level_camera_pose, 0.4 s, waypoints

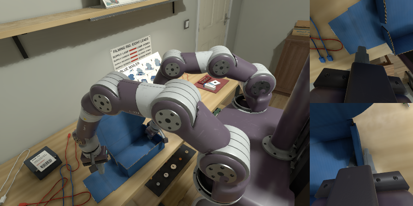R -85 726 690, -28 89 36, 73 -5 69, 16. L -289 648 434, 0 100 0, 99 0 15, 0. Base. Camera 751, -5 58 81, 100 9 0
R479681423472589536573495569016 L428662358500600500599500515000 B500500500

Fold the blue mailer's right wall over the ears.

R479685422472588539573494568015
